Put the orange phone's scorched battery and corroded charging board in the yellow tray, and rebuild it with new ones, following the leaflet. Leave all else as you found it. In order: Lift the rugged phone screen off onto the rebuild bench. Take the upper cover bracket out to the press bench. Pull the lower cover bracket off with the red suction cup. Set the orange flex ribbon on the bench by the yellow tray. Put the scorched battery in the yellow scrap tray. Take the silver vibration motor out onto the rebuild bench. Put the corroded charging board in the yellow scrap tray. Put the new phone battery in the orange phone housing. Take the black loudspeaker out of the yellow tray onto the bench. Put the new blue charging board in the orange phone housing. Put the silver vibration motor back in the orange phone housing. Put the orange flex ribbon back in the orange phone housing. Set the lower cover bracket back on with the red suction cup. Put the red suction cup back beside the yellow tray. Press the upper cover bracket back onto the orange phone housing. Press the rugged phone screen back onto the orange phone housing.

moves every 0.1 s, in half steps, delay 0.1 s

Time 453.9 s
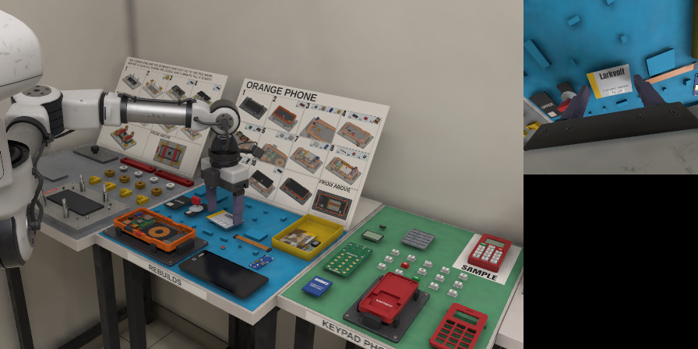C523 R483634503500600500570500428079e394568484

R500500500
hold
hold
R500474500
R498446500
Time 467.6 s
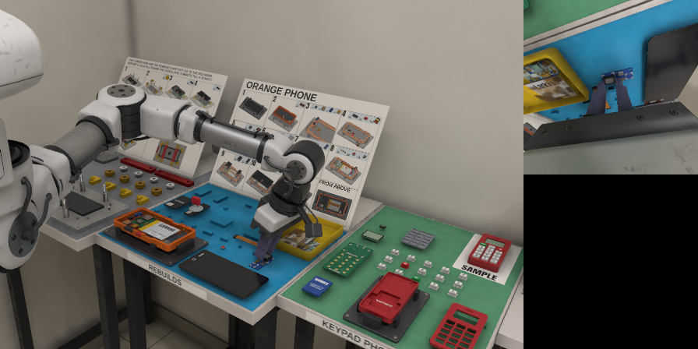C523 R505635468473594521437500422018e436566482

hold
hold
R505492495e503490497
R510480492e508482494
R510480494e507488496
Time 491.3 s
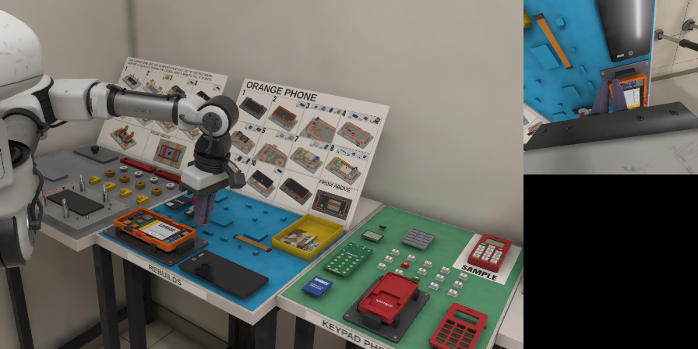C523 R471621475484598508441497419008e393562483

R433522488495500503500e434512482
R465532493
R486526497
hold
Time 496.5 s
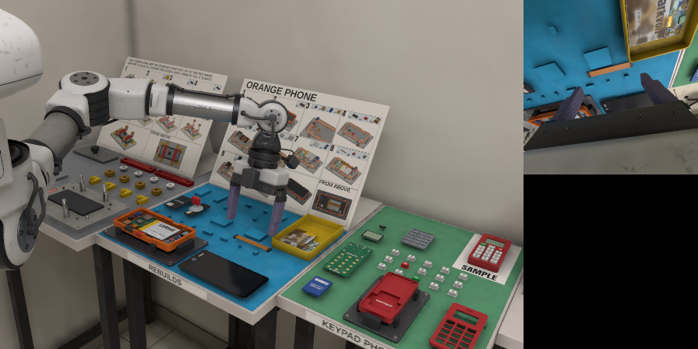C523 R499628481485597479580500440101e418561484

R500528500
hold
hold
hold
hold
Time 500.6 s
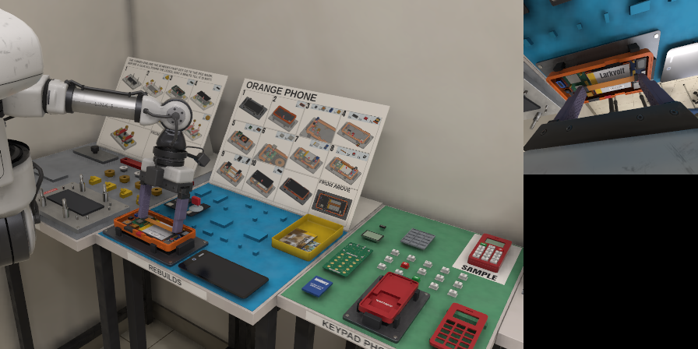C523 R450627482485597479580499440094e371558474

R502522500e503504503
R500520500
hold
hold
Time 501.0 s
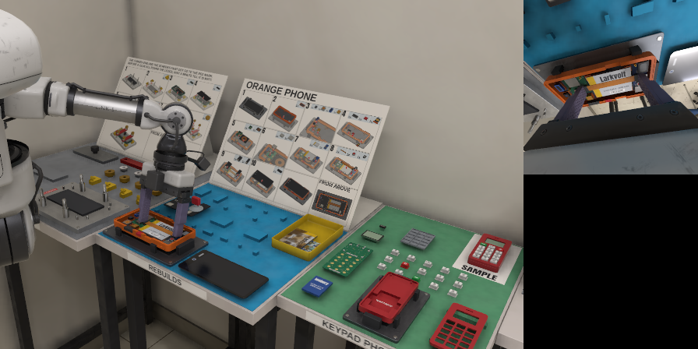C523 R450630482485596479580500440094e372558475

R502504500
R502496500
hold
hold
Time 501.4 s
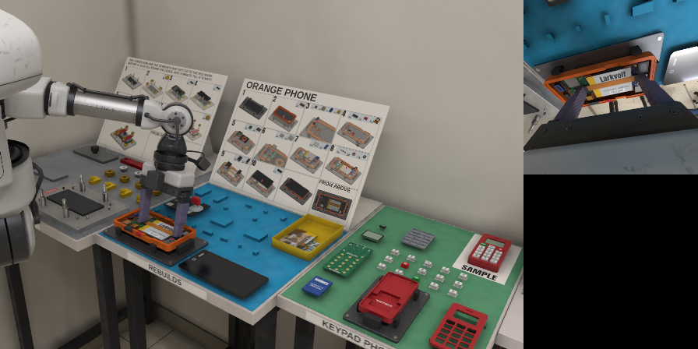C523 R450630482484596478580500440094e372558475

R502494500502500499510
R502494500500500500507
R502494500500500500500
hold
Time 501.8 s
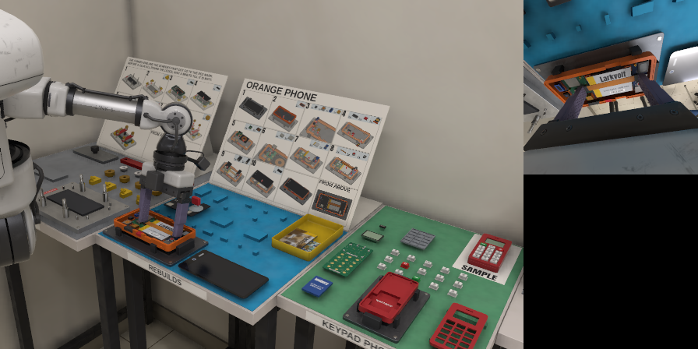C523 R450630482485597479580500440096e372558474

hold
hold
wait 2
R500490500
R500478500
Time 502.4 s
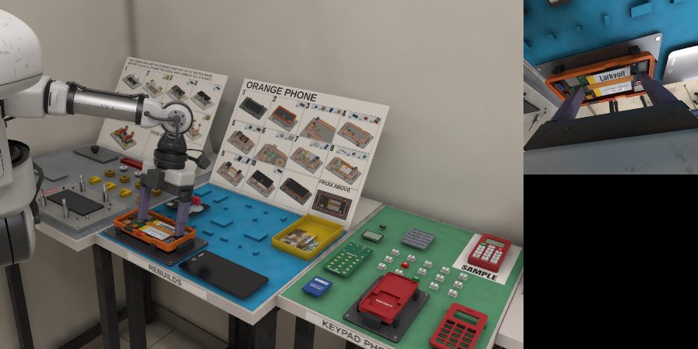C523 R450629482485597479580500440101e372558474

R501462506500508498500
R503456511501516496500
R508464518501526496500e508488500
R510480525501532494460e513498505
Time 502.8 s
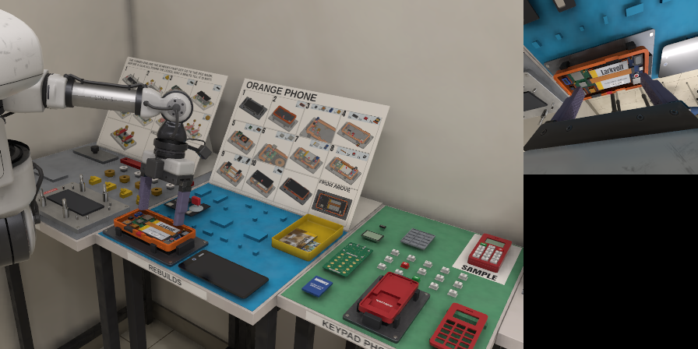C523 R451622483485597480577499436101e372556474

R511492530501536494460e513504507
R512498528499536494460
R512500528502536492460
R512500528502536492460
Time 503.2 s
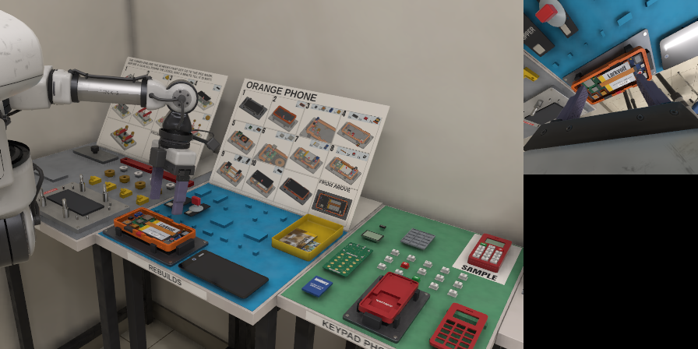C523 R453619489484598484559496419081e374557475

R512500528502536492460
R512502528501536494500
R512502528501536494500e509508506
R512500528502536492500e511508507
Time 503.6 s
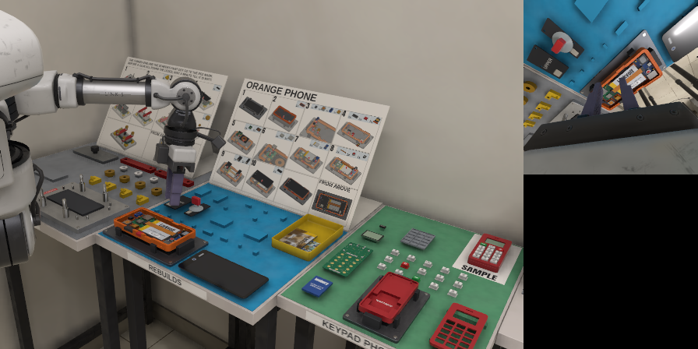C523 R455619495486598489536495407026e376560477

R512500528502536492500e507510506
R512500528502536492500e507512506
R514500528502538492500e507512506
R514500528502538492500e507512506
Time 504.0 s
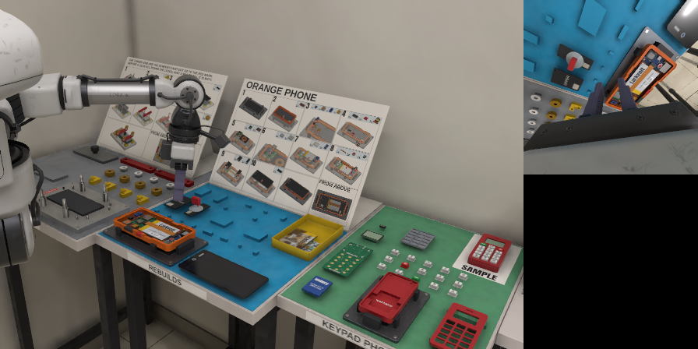C523 R458619500489599493510494401026e378562478

R512500528502536492500e509512506
R512502528501536494500e509512506
R512500528501536494500e509512506
R512500526502536492500e503508503
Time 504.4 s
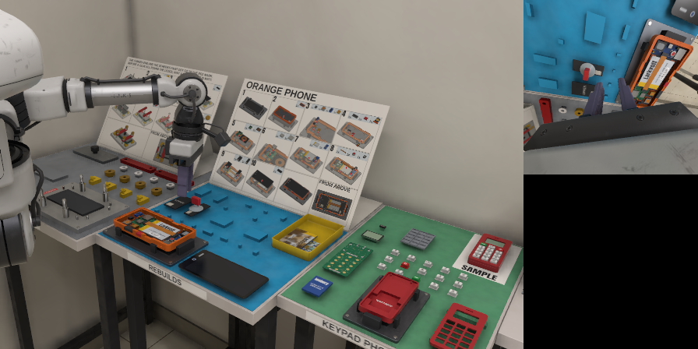C523 R460620506492600496483495402026e379565479

R512502526502536492500
R514502528504536493500
R514506528502534492500
R512512526502532492500
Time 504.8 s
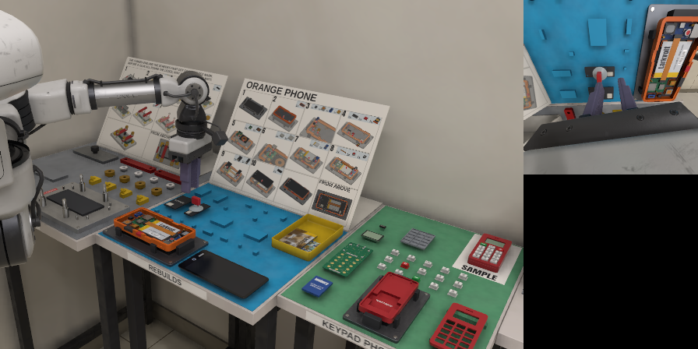C523 R463620512496600499458497409026e381567480

R510524519501526494500
R505530512501518496500
R502522507
hold
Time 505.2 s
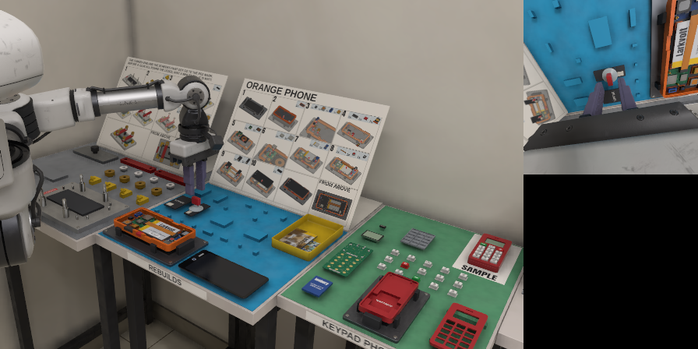C523 R465624516500600499441500419026e382572482

hold
hold
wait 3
R500512500500502500500e500498500
R500524500
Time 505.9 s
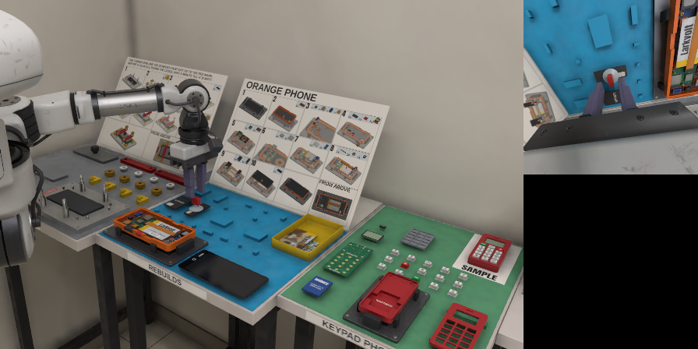C523 R465625516500600500441500419026e382573482

R498528500500504500500
R500522500
R500512500
hold
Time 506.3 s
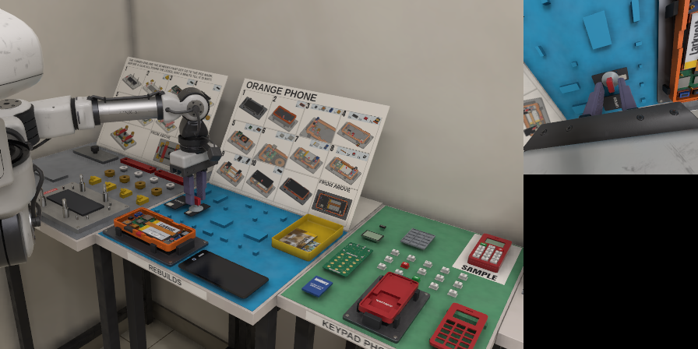C523 R465630516500600500439500421026e381574482

hold
R500500500500500500474
hold
hold
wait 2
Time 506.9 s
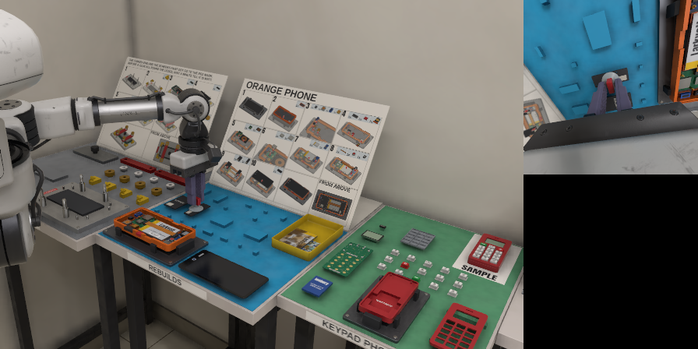C523 R465630516500600500439500421010e381575482

hold
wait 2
R500474500
R499446496
R498432483e496460493
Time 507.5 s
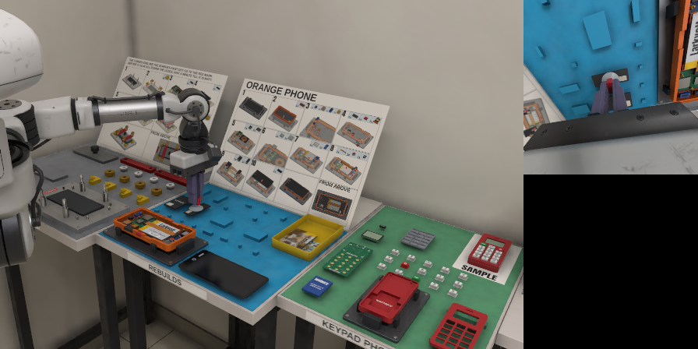C523 R465629516500600500439500421009e381574482

R494440464e486460488
R490462430500498502500
R487486400
R485498385
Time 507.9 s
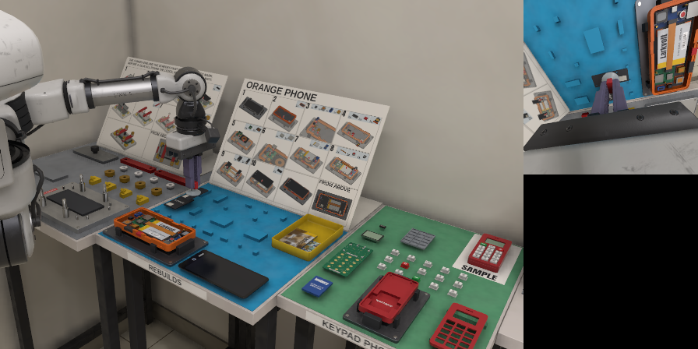C523 R464617508500600500439500420009e379567480

R483502383e463494483
R484506387498498500500e467494484
R486514398e474498488
R491528428e485508494
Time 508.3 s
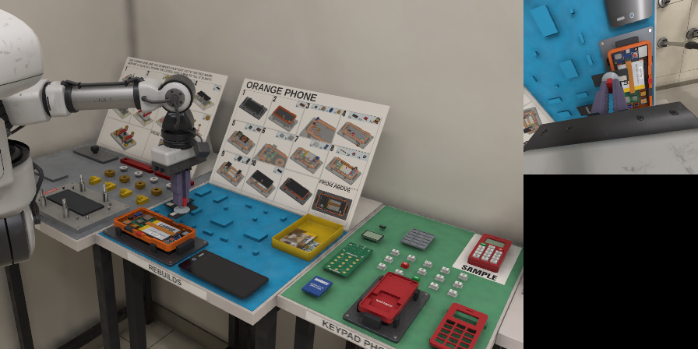C523 R461617485500600500440501420009e371566476

R495538462e494512499
R499528487e498514501
hold
R500500500
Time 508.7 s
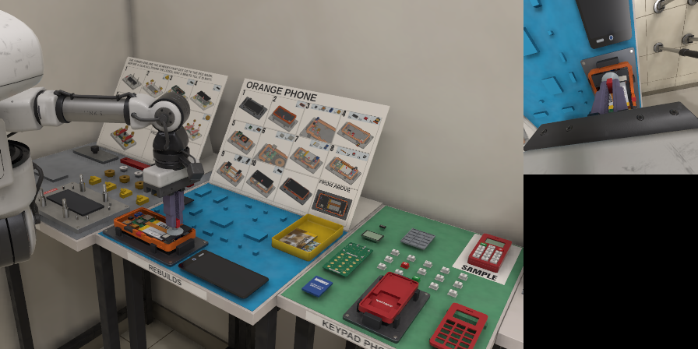C523 R460623475500600500440500420009e369568475

hold
hold
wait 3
R500506500500498500500
R502512500
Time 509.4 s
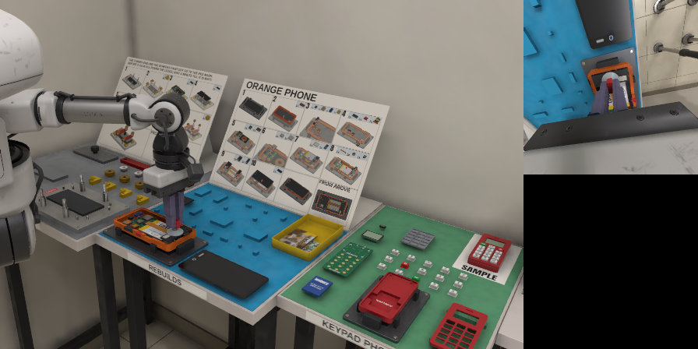C523 R460623475501600500440500420009e369568475

R502514500
R502514500
hold
hold
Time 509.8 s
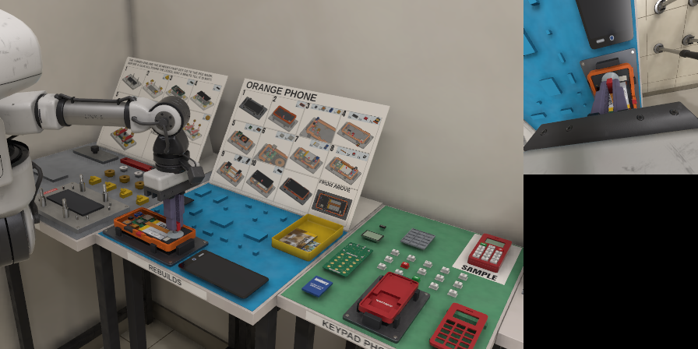C523 R460624475501600500441500419009e369569476

R498506501
R495502505
R490502508
R487504509
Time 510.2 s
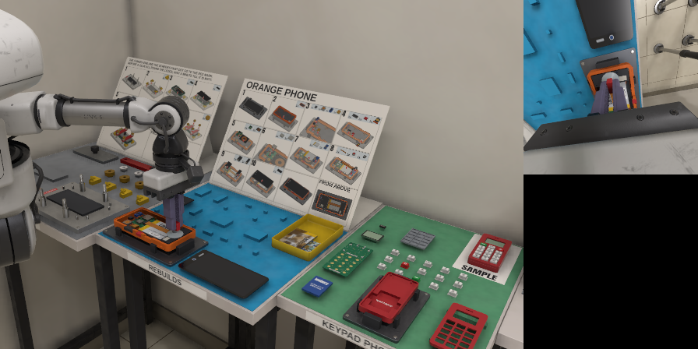C523 R460624475501600499441500419009e369569475

R487512509
R490518508
R495512503
R497504503
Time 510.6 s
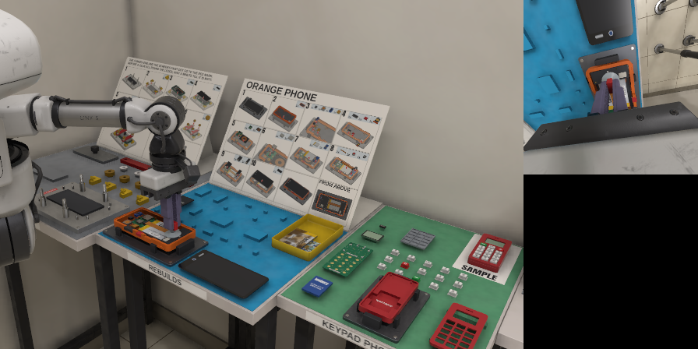C523 R458625476502600499441500419009e367571475

R497502503
hold
hold
hold
R498494500
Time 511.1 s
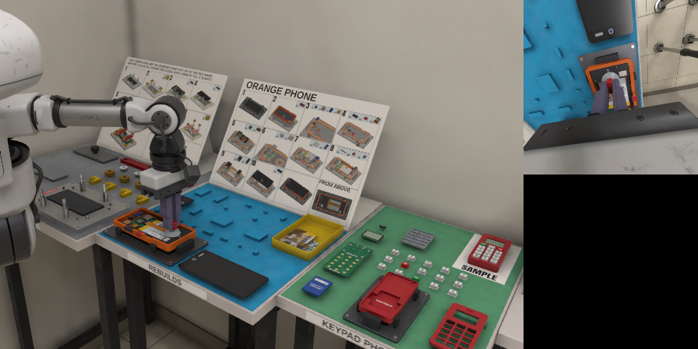C523 R458625477501600499441500419009e367570475

R502482500e504482499
R515466508
R531458518
R555472536500498500500
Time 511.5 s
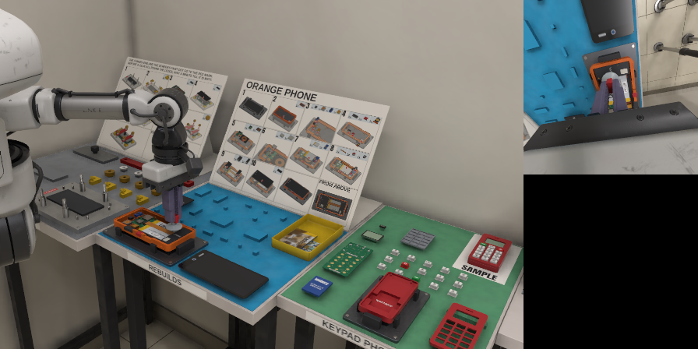C523 R460620478501600500441500419009e368567475

R578488552e581488532
R593498557500498500500e595492533
R595500558e596498529
R595500560e595504525
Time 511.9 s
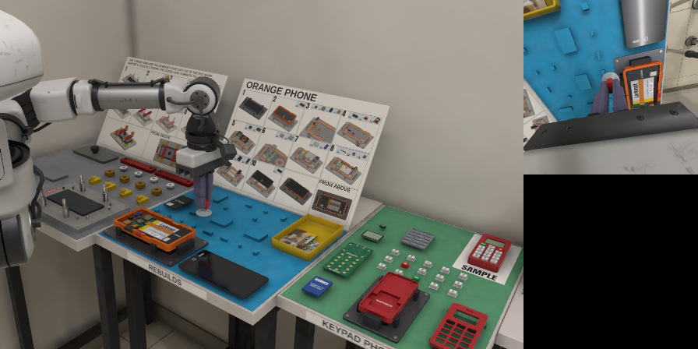C523 R476617488500600499442499418009e383565481

R594500562502498499500e596502519
R595500560e600504514
R595502560500498498500e601504508
R593506557500498498500
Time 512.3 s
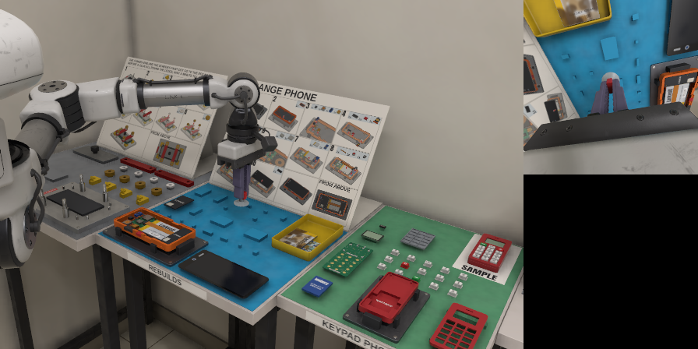C523 R495617500500600499443499418009e404566485

R584514553
R557536536
R528558521
R510564509e503530503
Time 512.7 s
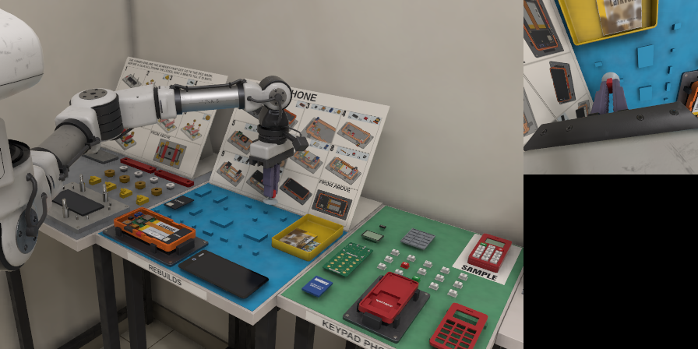C523 R509622509500600499444499417009e422569485

R503556503e501518502
R500540500e498512501
R500524500e496514501
hold
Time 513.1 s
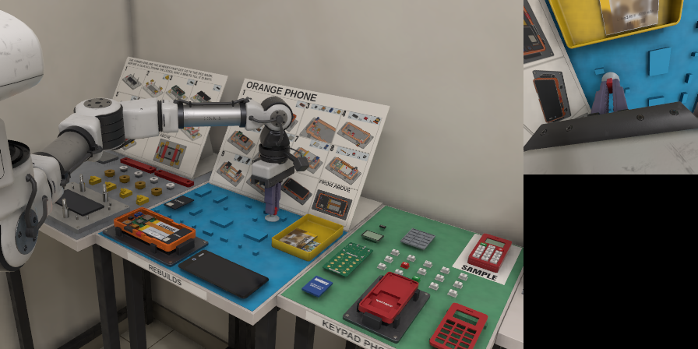C523 R510633510500600499443500418009e423574486

R500502500
hold
hold
R500502500
R500504500
hold
hold
R500504500500498500517
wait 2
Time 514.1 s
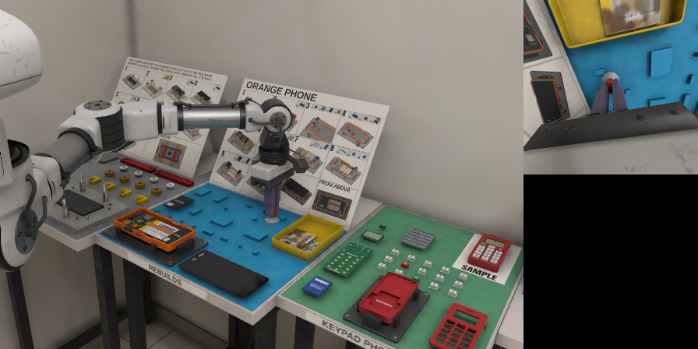C523 R510633510501600500444500417009e423575486

hold
hold
hold
hold
hold
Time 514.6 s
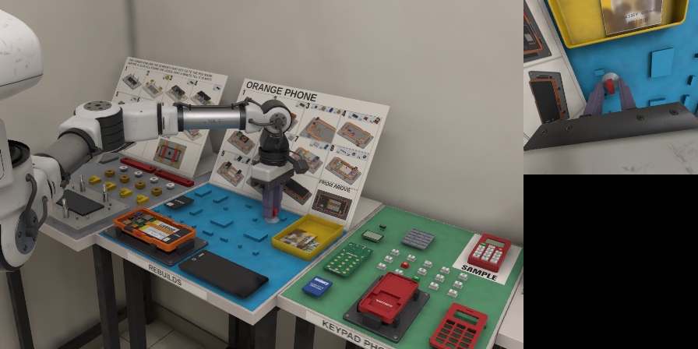C523 R510634510500600500444500417026e423575486

R500488500
R498474500
R494452501500498500500
R489442503500492500500e495464497
R473450508500480500500e480470499
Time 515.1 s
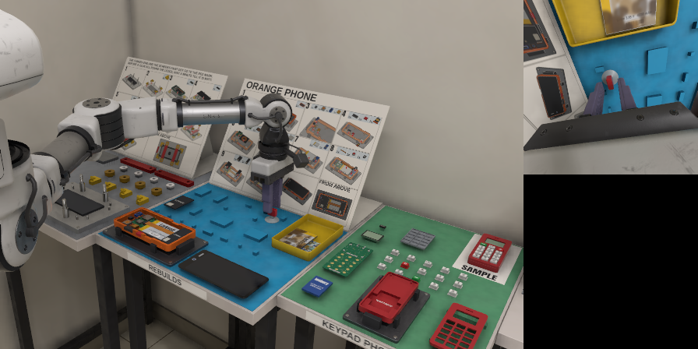C523 R510629510500600499445500417026e422573486

R460472511500468502521e465482500
R452490513500462502500e456492502
R450498513500462500500e454492501
R450498513500462500500
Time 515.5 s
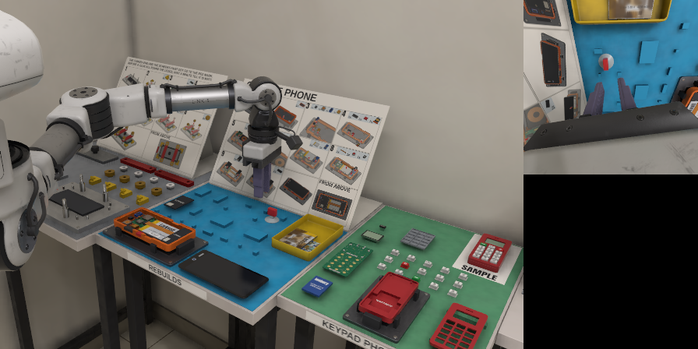C523 R503622512500600500462500407026e416568486

R450500513498460500500
R452500513498460501500
R449502514500462502500
R450500513500462500500e456492495
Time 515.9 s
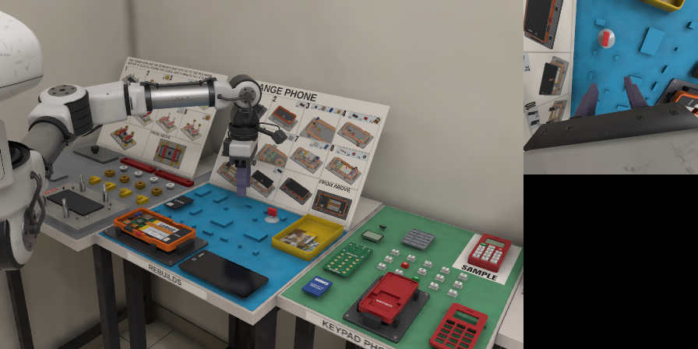C523 R492621514500600499490499401047e406568485

R449500514500462500500e454488493
R452500513500462500500
R452500513500462502500
R450500513498460501500
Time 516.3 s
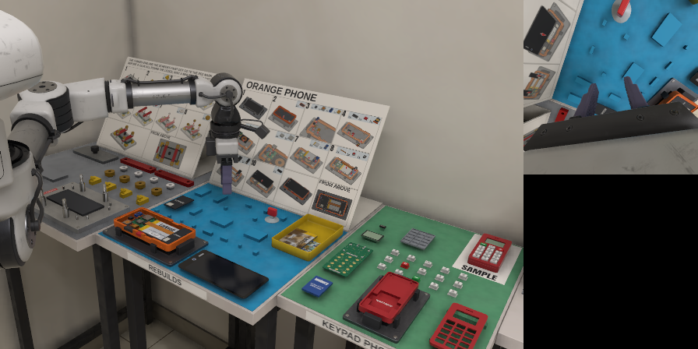C523 R482621517501600500517500401047e397566484

R449500514498460500500
R449500514500462500500
R452500513500462502500e462488487
R452500513500462502500
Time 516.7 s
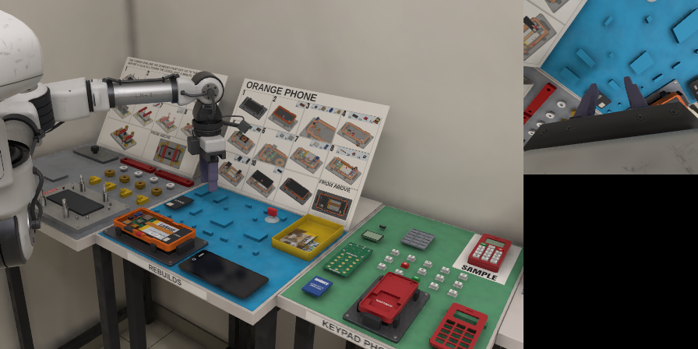C523 R471621520501600500544500410047e389566483

R450500513500462500500
R450502513500462500500
R452506513500462500500
R458524512500466500500
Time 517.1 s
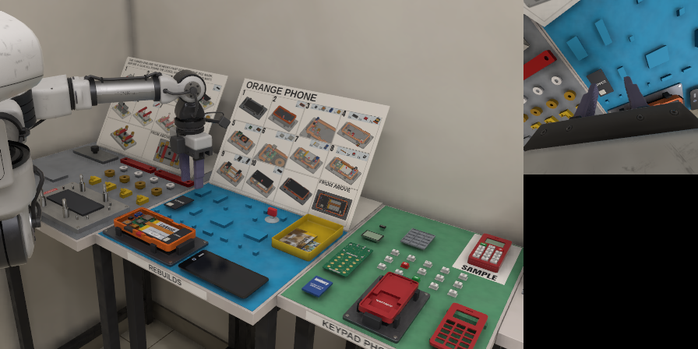C523 R461621523500600500567500426047e381564480

R465542510500472500500e477512494
R480550505498484501500
R491544502
R500528500500500500500
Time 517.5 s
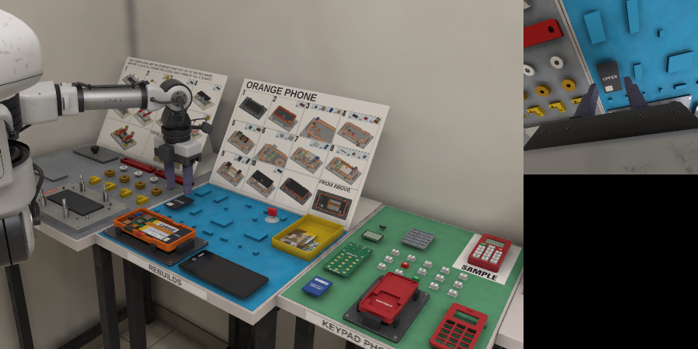C523 R454628525500600500580500440047e376567478

hold
hold
R500500500
hold
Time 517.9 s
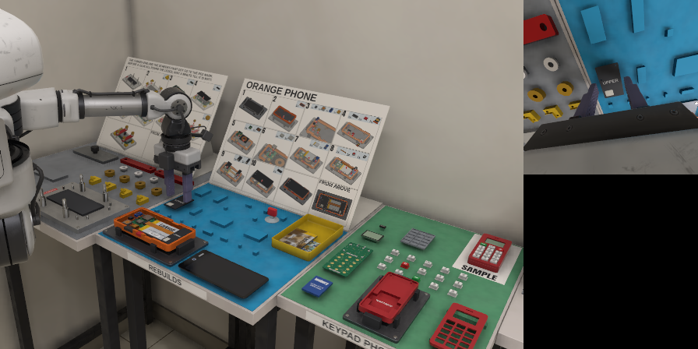C523 R454632525500600500580500440047e376569479

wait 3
R500512500
R500522500500500500483
R500518500
R500506500
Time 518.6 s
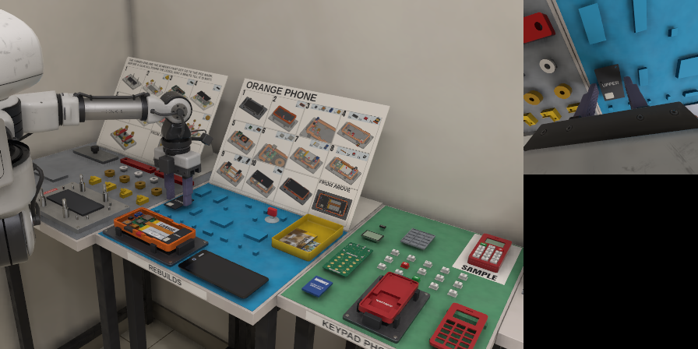C523 R454635525500600500580500440046e376570479

R500500500
hold
hold
R500490500
R500478500
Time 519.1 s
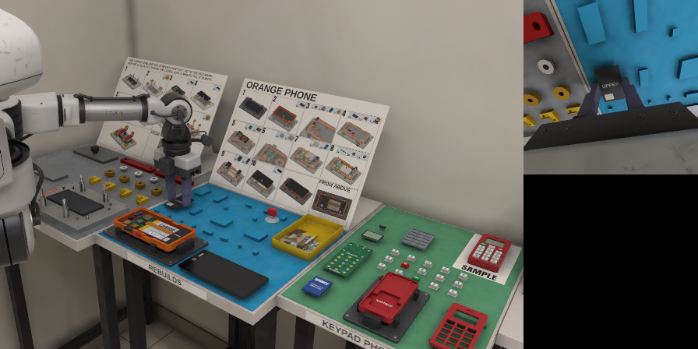C523 R454635524500600500580500440039e376570479

R500460500e503474497
R499448498
R491444479
R481452458
